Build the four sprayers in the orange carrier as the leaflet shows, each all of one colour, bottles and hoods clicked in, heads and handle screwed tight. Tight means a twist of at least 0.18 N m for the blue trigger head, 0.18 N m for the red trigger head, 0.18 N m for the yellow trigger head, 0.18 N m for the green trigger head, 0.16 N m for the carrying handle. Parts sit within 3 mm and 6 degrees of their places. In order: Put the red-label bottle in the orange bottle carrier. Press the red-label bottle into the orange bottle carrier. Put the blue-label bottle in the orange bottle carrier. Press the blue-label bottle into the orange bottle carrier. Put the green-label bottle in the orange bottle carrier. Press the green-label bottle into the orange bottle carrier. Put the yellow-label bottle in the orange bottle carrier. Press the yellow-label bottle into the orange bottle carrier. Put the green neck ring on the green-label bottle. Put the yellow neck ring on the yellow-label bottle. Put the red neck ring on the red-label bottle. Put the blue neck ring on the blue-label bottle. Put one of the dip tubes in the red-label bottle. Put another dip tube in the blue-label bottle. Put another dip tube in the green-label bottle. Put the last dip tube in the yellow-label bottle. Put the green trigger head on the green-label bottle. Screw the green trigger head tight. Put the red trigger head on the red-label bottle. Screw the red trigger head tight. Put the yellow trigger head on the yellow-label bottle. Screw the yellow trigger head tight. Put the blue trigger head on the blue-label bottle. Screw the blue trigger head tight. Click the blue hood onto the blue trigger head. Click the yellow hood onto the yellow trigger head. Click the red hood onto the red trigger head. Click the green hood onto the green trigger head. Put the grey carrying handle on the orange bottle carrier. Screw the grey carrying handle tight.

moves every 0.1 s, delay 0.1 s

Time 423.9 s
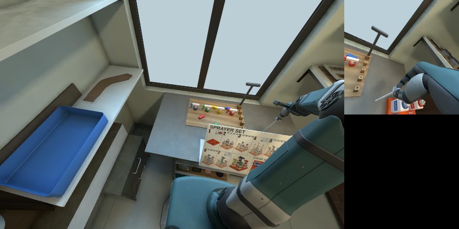C552 R646644352500600500573500568000t515535624i516557625m507544563e573543279

R515497480499505500500
R512499484499503500500
R515499480499504500500
R521497470500507500500
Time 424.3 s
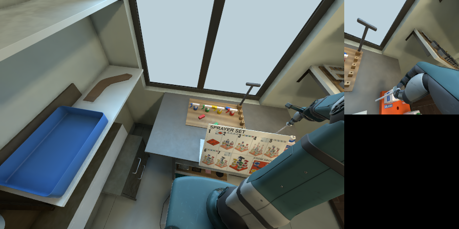C552 R653641343500600500578500562000t515535624i516557625m507544563e574542275

R527494462500510500500
R530492456500511500500
R531489455500511499500
R530488456499510499500
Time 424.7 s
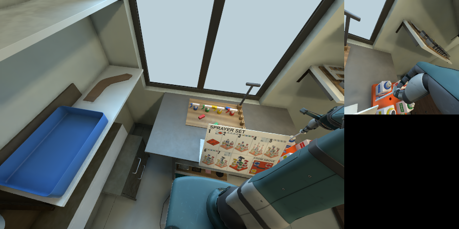C552 R663639329500600500586500552000t515535624i516557625m507544563e575542271

R526491463499508500500
R518499474499506500500
R511503484
hold
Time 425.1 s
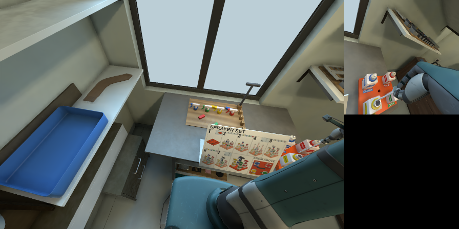C552 R673636314500600500591500541000t515535624i516557625m507544563e577542267

R501501497500501500500
hold
hold
R502509499
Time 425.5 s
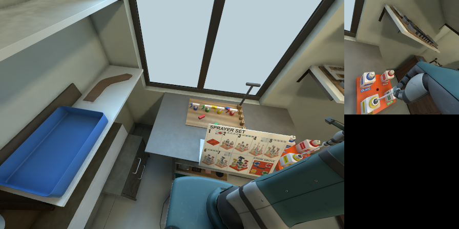C552 R674637312500600500592500540000t515535624i516557625m507544563e578542266

R503520499
R502530499500500499500
R500536500500499498500
R498540500499498498500
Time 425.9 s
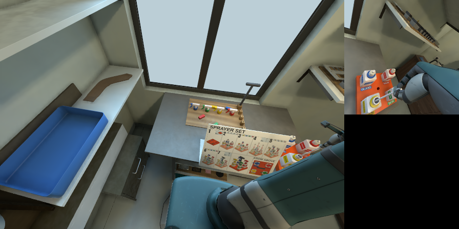C552 R675644312500600500592500540000t515535624i516557625m507544563e581544268

R498542501
R498542501499498499500
R498540501
R499533501500499499500
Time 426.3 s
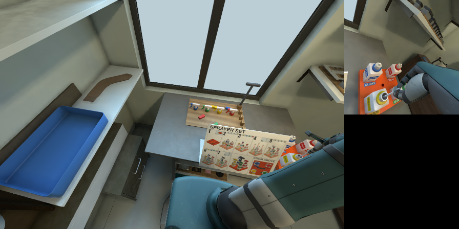C552 R674662312502600499591499542000t515535624i516557625m507544563e589549271

R499525500
R499518500
R500513500
R500508500
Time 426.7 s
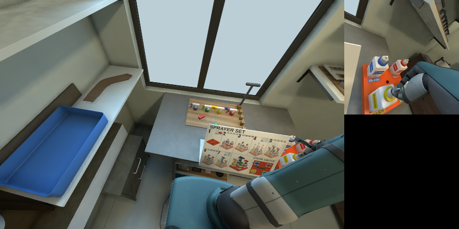C552 R674673312503600499590498543000t515535624i516557625m507544563e595554274

hold
hold
hold
Rt500507497i501493497m500501500
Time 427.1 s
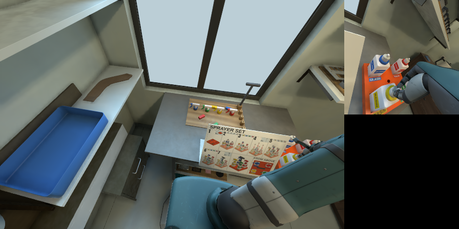C552 R674675312503600499590498543000t515535624i516557625m507544563e596555275

Rt500502499i500498499m500500504
Rt500496500i499505500m500499509
Rt500494501i499507501m500499506
Rt500494501i499507501
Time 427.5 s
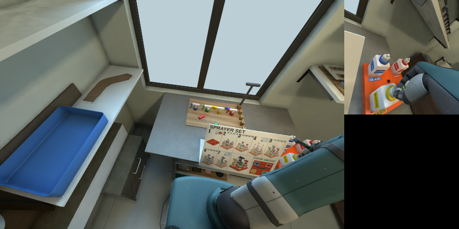C552 R674675312503600499590498543003t515534624i516559625m507543570e596555275

Rm499500502
Rt500499500i500501500
Rm500500502
Rm500500502
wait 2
R499493503500499500500
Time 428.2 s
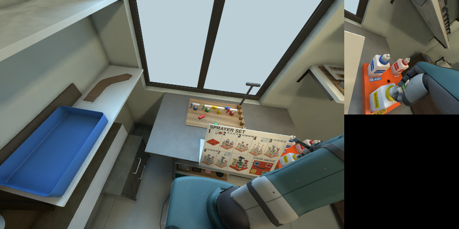C552 R674675312503600499590498543010t515530624i515564626m506543574e596555275

R497487508500498500500t500497500i500503500
R494489519500496500500
R490497530501495500500
R486502543501493501500
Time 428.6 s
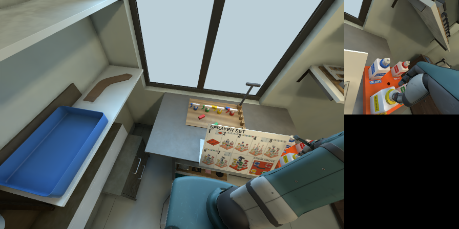C552 R673671316503600499589498546013t515527624i515566626m506543574e594553275

R484503551501491501500
R481502554501491501500
R480502554501491501500
R478502554502491501500
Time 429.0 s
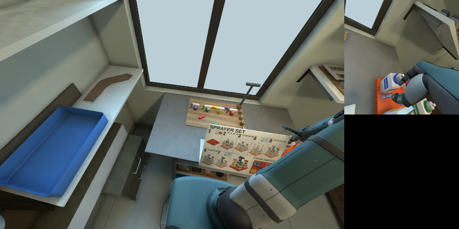C552 R666672335502600500583498556014t515527624i515567626m506543574e593556283

R476503553502492501500
R474502552502492501500
R473501551501491501500
R470501550501491501500
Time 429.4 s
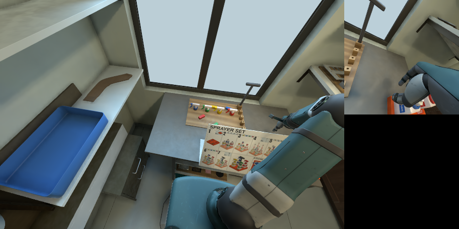C552 R657673357500600502576498565014t515527624i515567626m506543574e590559292

R469501548502492501500
R469501542502493501500
R472500535501494501500
R479500524501496501500
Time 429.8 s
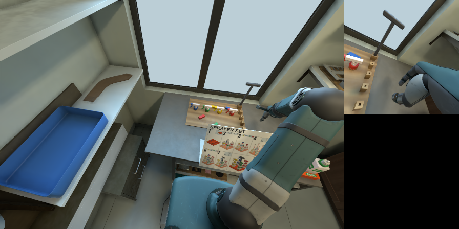C552 R645674376499600503567499574014t515527624i515567626m506543574e586563301

R486500517501497500500
R485500516501497500500
R479501521500496501500
R469502528500494501500
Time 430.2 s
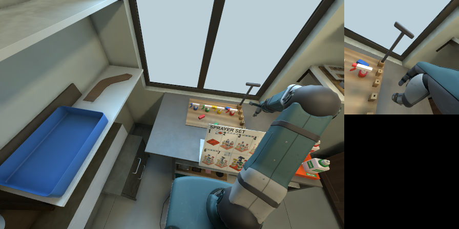C552 R638674385498600504563498577014t515527624i515567626m506543574e584564305

R462503533501493501500
R457505534501492501500
R454506534501492501500
R452509531501492502500
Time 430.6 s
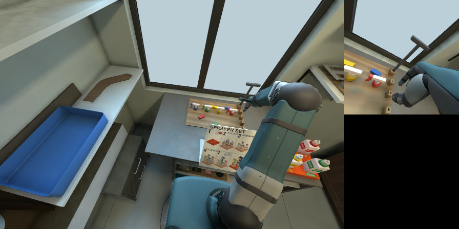C552 R623675398496600504556499583014t515527624i515567626m506543574e579567311

R451509529501493502500
R450511527501492501500
R449512525501492501500
R448513523500492502500
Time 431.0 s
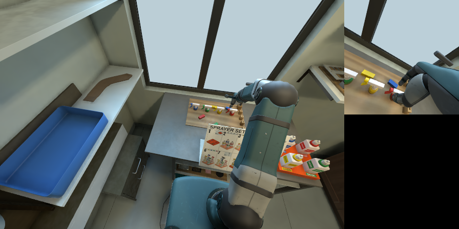C552 R603679410494600504546499589014t515527624i515567626m506543574e571571317

R449513522500493502500
R450514521501493501500
R453514520501493501500
R464515515500495501500
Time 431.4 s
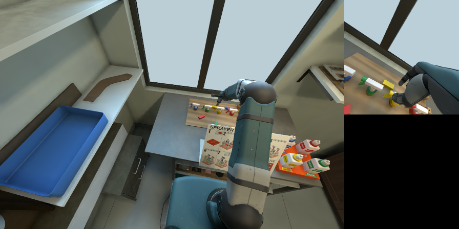C552 R583685419492600503536500593014t515527624i515567626m506543574e563576323

R478515509500497501500
R490510504
hold
hold
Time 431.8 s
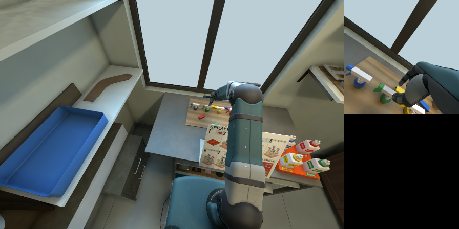C552 R572691423491600503531500595014t515527624i515567626m506543574e559581327

hold
R500510500
R500520500
R500522500
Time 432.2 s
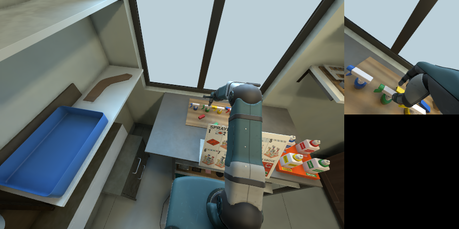C552 R572692424491600503531500595014t515527624i515567626m506543574e559582328

R500517500t500505500i500494500
R500510500
Rt500505500i500493500
Rt500504500i501493500
